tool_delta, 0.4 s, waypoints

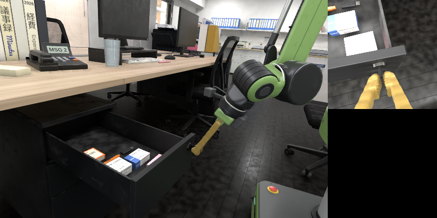R 128 301 527, -34 90 28, 55 -5 83, 4. Camera 868, 3 33 94, 100 -8 0

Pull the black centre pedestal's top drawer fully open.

R500500500500500500515
